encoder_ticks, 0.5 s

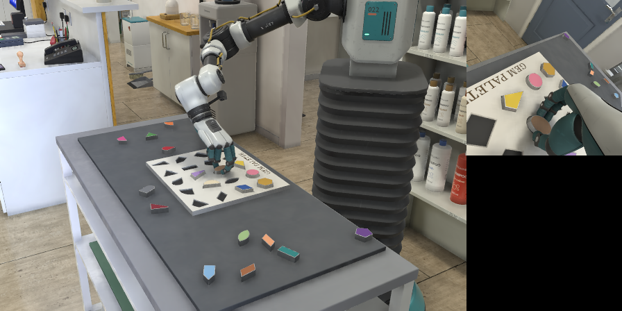R joints -10 65 105 92 -59 -53, 371 -399 838, 0 0 -100, 55 84 0, 22, tips 15 29 124, 24 66 125, 6 66 125, -10 43 56, -22 42 51. Torso joints 359. Base. Camera 1567 -83 1426, -89 -21 -41, -23 97 0
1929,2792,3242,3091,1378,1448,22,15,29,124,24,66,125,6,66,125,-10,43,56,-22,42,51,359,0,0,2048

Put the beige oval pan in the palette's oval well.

1915,2834,3261,3121,1403,1462,29,15,25,124,24,69,125,6,69,125,-10,41,58,-21,41,52,359,0,0,2048
